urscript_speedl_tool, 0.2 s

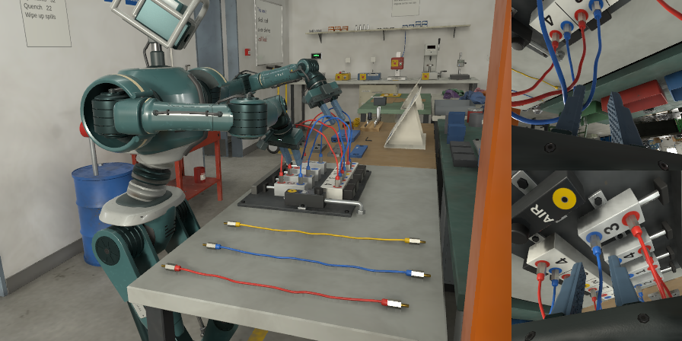R 109 329 1342, 30 86 41, -78 -4 63, 28. L 262 217 1438, 41 79 -46, 89 -24 39, 28. Base. Camera 469, -1 26 97, 100 3 0

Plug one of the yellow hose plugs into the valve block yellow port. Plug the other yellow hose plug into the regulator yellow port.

speedl(in_tool([0.052, 0.001, -0.142, -0.12, 0.56, 0.56]), a=5) # right
rq_move(189) # right
speedl(in_tool([-0.252, 0.004, -0.016, -0.06, 0.25, 1.12]), a=5) # left
rq_move(189) # left
set_base([0.000, 0.000, 0.00])
